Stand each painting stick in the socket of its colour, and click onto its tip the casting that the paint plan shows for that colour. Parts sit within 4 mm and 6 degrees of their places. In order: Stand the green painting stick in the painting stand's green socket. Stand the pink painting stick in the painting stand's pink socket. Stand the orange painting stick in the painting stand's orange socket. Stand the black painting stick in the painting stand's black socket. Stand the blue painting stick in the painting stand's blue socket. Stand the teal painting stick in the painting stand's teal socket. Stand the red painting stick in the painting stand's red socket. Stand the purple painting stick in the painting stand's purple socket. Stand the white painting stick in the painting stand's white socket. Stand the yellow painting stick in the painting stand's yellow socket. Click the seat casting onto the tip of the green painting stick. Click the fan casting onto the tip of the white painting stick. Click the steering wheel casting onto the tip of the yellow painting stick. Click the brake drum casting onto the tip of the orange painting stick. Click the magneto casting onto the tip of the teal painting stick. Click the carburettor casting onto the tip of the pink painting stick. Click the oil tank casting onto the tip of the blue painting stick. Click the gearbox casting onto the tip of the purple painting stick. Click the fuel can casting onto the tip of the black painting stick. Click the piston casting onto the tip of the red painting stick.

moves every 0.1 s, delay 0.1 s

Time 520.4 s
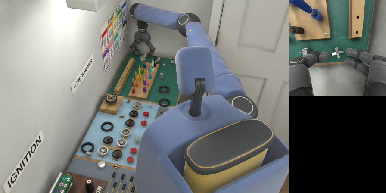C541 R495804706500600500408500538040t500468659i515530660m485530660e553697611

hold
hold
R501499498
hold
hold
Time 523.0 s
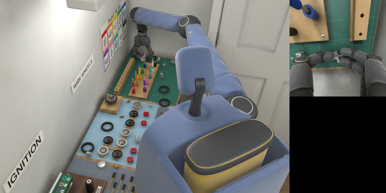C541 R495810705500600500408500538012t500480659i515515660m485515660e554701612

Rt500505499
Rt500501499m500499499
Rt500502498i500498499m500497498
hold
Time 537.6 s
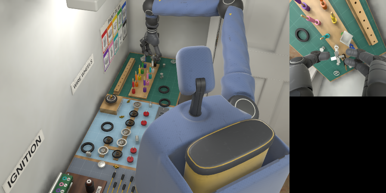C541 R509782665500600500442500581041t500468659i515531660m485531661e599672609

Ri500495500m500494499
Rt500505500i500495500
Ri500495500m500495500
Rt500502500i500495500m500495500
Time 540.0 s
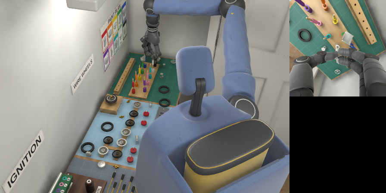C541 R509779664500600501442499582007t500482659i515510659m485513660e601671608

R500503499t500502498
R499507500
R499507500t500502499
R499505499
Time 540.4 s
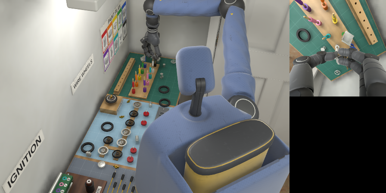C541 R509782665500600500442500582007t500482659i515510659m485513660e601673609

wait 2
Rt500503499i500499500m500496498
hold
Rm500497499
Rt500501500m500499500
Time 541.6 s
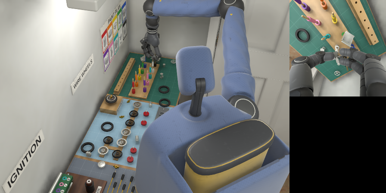C541 R509782665500600500442500582020t500476658i515517659m485519660e601673609

Rt500489501m500512500
Rt500498500
Rt500503499i500503500
Rm500499500
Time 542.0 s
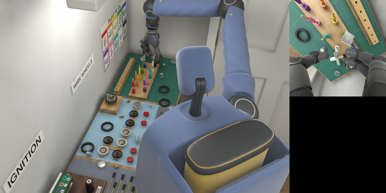C541 R509782665500600500442500582042t500466659i515529660m485531660e601673609

hold
Rt500501500
hold
hold
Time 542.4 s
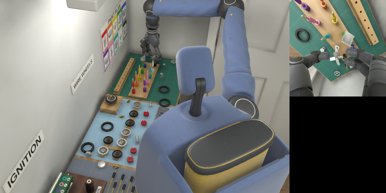C541 R509782665500600500442500582040t500468659i515530660m485530660e601673609

hold
R502485500t500498500i500502500m500502500
R506474503500499500500e498483493
R519480513500493500500e502483493
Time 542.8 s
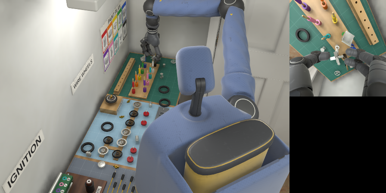C541 R510779665500600500442500582042t500467659i515531660m485531660e601669607

R532494523500486500500i500501500e509495497
R541504531500483500500e513504500
R544508532500482500500e511507502
R544508532500483500500e511507502
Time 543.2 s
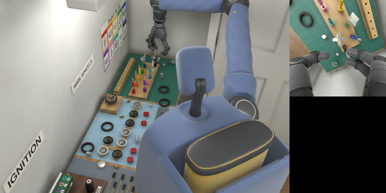C541 R524777676500600500427500568044t500466659i515532660m485532660e607668606

R543508531501483500500e508508503
R540514528501483499500e505511503
R534522524501484499500e505520507
R523535516501490499500e505531511
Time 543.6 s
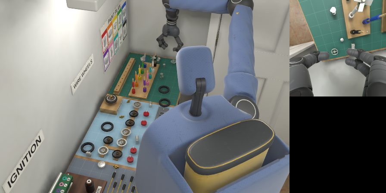C541 R542783690500600500412500547044t500466659i515532660m485532660e611672607

R512544508e506540513
R505542502
R501530499
R499514498
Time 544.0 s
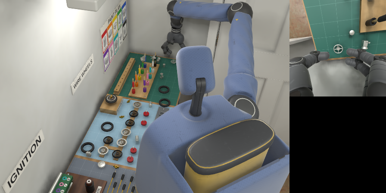C541 R547801694500600500409501542044t500466659i515532660m485532660e613684611

R499503498
hold
hold
R499499499500496500500
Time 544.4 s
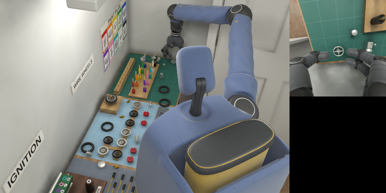C541 R547804694500600500409500542044t500466659i515532660m485532660e613685611

R499500499500491500500
R499501498500489500500
R498503498500489500500e497510503
R498510499500492500500
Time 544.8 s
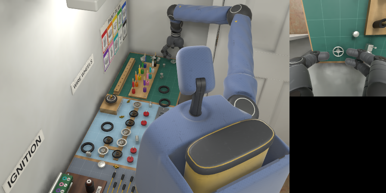C541 R547805694500600500405500530044t500466659i515532660m485532660e613686611

R500516499e499520505
R500511498
hold
hold
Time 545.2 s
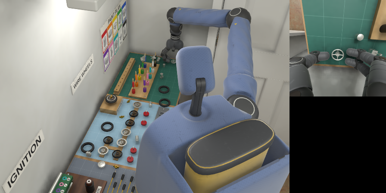C541 R546810694500600500403500525044t500466659i515532660m485532660e613690612

hold
R500499499
hold
hold
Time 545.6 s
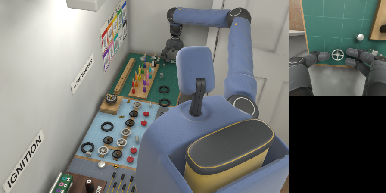C541 R547810694500600500403500525044t500466659i515532660m485532660e613690612

R500498499
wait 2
Rt500506500i500492500m500491500
Ri500490500m500490500
Ri500495500m500495500
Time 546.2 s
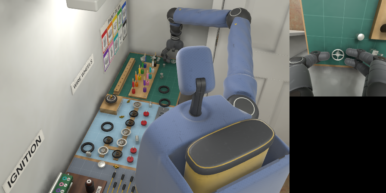C541 R547810694500600500403500525032t500471659i515525660m485525660e613690612

Rt500503500i500495500m500496500
Rt500502500
Rt500503500
Rt500501500i500499500
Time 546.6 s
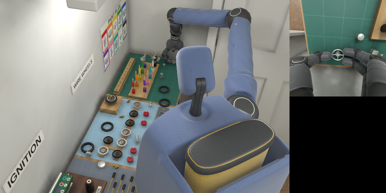C541 R547810694500600500403500525026t500474659i515522660m485522660e613690612

Rt500502499i500497499m500497499
R500491499t500502500i500500501m500499500
R500478499t500502499i500498499m500498499
R499465498t500503499i500498499m500498499
R497456497t500504498i500496498m500496498e496481495
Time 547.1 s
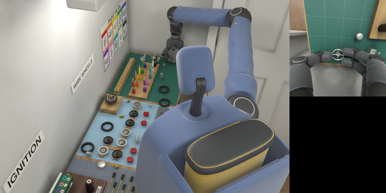C541 R547804694500600500403500525024t500475659i515521660m485521660e614687611

R491453492500499500500m500496499e493478495
R482454484500497500500i500497500m500497500e492479495
R473462477500494500500t500503499i500498500m500498500e490482496
R465472471499493500500t500502499i500499500m500499500e487485497
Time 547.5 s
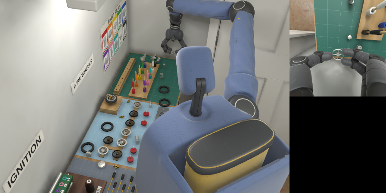C541 R541786689500600501403499522023t500475659i515521660m485521660e614676608

R461479467499492499500
R460482466500492499500t500501499
R460482466500492500500
R461482466499492500500e482489498
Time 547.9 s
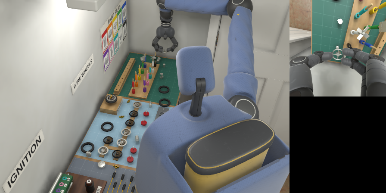C541 R525777676500600501401500511023t500475659i515521660m485521660e608670607

R461481466499492500500e478480494
R460481466499492500500e474476492
R460481465499492500500e475481493
R461482466499492501500e477486495
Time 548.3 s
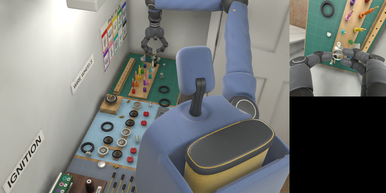C541 R506769659501600501400501497023t500475659i515521660m485520660e598660603

R463490468500492501500m500500499
R466501470500492500500
R473514476499494500500
R485522488i500500501
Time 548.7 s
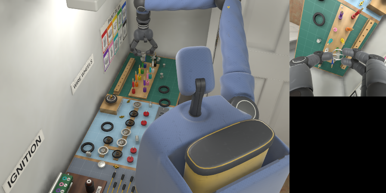C541 R493768648501600501401501487024t500475659i515521660m485521660e589659603

R495522495i500499500
R500515498
R500508498
R500505498
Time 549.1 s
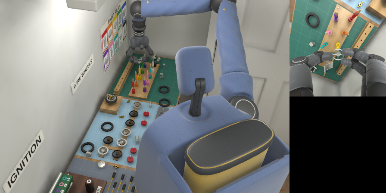C541 R491777646500600500401500486024t500475658i515521660m485521660e589663605

R499502498
R499500499
Re498500500
hold
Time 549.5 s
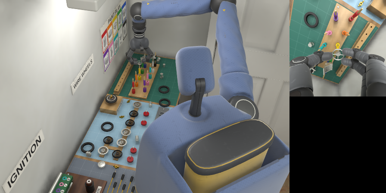C541 R490778646500600500401500486024t500475658i515521660m485521660e589664605

hold
R501500500500500499500
R501501501499500498500
R500503500
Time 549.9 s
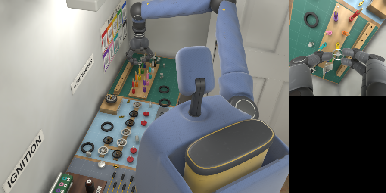C541 R491778646501600499401501486024t500475658i515521660m485521660e587664605

R500503499
R500504498
R500503498
R500502499
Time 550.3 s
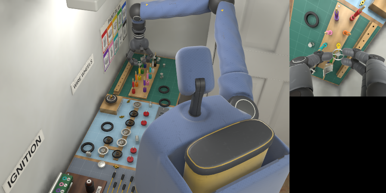C541 R491780646502600499401502486024t500475658i515521660m485521660e587665606

R500500499
hold
hold
R500500498
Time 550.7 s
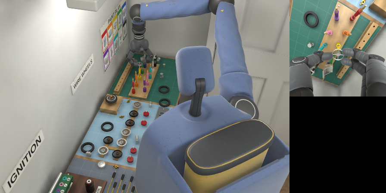C541 R491781647502600499401502486024t500475658i515521660m485521660e587665606

R500501498
R500504498
R500508498
R500511498
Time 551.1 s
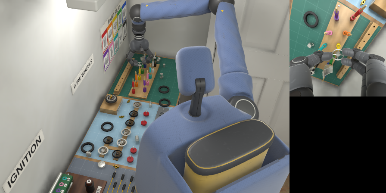C541 R491781646501600499401501486024t500475658i515520659m485521659e587666606

R500514499m500499501
R501514499t500504500i500498500m500498501
R501512499i500498501
R501504498
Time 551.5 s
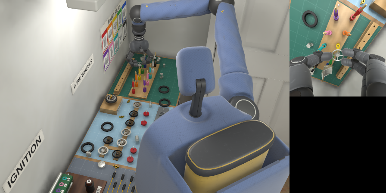C541 R491782646501600499401501486024t500474657i515520658m485520658e587666607

R501496498e498498499
R501491498e498494497
R500487498
R500488497
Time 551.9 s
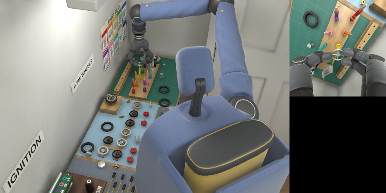C541 R491780647502600499401501486023t500475659i515521660m485521660e587664605

hold
hold
Rt500502498
Rt500502499i500499500m500499500
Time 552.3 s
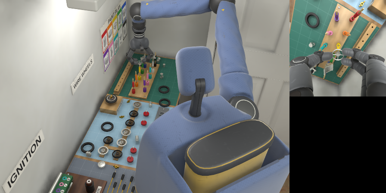C541 R491778646502600499401501486023t500475659i515520660m485521660e587663605

hold
R500499498t500501499
R499503498
R499506498
R499506498
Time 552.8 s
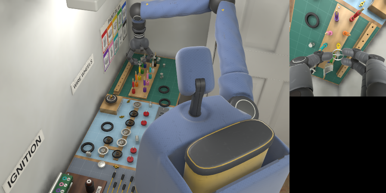C541 R491780646502600499401501486023t500475659i515520660m485521660e587664606

R500504498
hold
Rt500501500
hold
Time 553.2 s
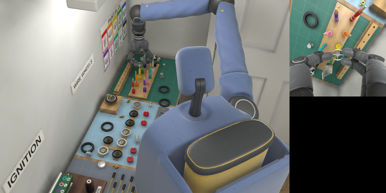C541 R491781646502600499401501486023t500475659i515520660m485520660e587665606

hold
R499500499
hold
hold
hold
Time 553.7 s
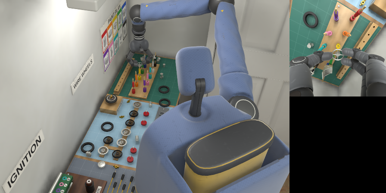C541 R491781646502600499401502486024t500475659i515520660m485521660e587665606

Ri500500499m500500501
Rt500500501i500499500m500499500
Rt500498500i500502500m500502500
Rt500497500i500503500m500503500
Rt500495500i500505500m500505500
Rt500492500i500510500m500509500
Ri500510500m500509500
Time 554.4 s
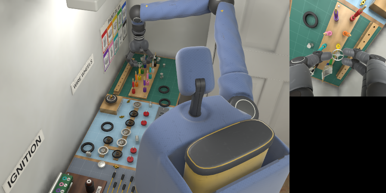C541 R491782646502600499401502486031t500471659i515524660m485524660e587665606

Ri500507500
Rt500499500
R500499499
hold
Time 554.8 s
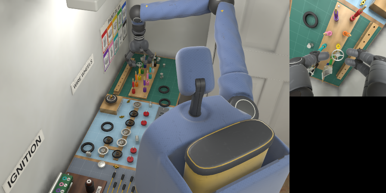C541 R491782646502600499401502486044t500466659i515532660m485532660e587665606

hold
hold
hold
hold
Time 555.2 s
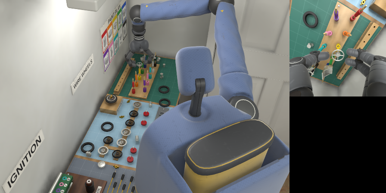C541 R491782646502600499401502486044t500466659i515532660m485532660e587665606

R499498498
hold
hold
hold
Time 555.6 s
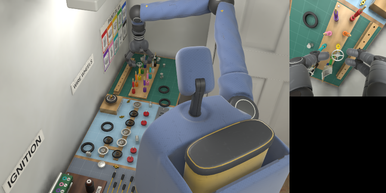C541 R491782646502600499401502486044t500466659i515532660m485532660e587665606

R498491492
R495486482
R491491467
R487500454e498499500
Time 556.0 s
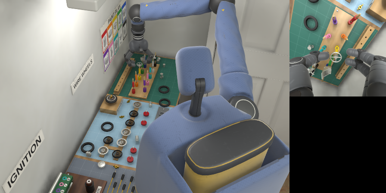C541 R489779638502600499401501486044t500466659i515532660m485532660e588663605

R485504448e495500500
R484504447e493501501
R485505447e492503501
R485505446e489503501
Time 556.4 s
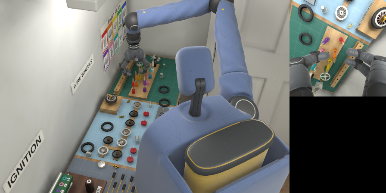C541 R483781616502600500401502486044t500466659i515532660m485532660e585662605

R485506446e487503501
R484505447e485503501
R485506447e483504501
R485505447e480503500
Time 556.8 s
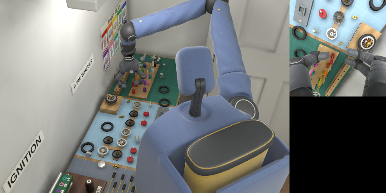C541 R476784591502600500401502486044t500466659i515532660m485532660e577663604

R485505447500500501500e478502499
R485505447
R486505447
R485505447
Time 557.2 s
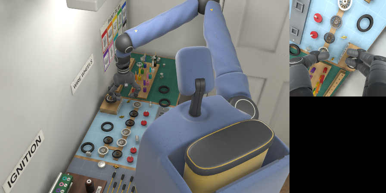C541 R470787571501600500401501486044t500466659i515532660m485532660e566663603

R485506447e468503495
R485506447e466503493
R485505447e464504492
R485505447e463505491
